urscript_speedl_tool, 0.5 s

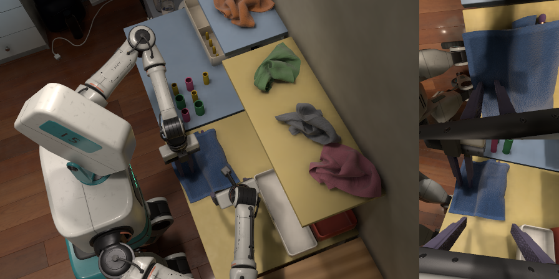R -55 1428 566, -20 87 46, 92 0 40, 109. L -212 1499 669, 4 99 -13, 92 2 40, 27. Base. Camera 1515, -8 88 47, 100 9 0

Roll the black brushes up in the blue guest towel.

speedl(in_tool([0.000, 0.000, 0.000, 0.00, 0.00, 0.00]), a=5) # right
rq_move(38) # right
speedl(in_tool([0.000, 0.010, 0.000, 0.00, -0.01, 0.00]), a=5) # left
rq_move(244) # left
set_base([0.000, 0.000, 0.000])
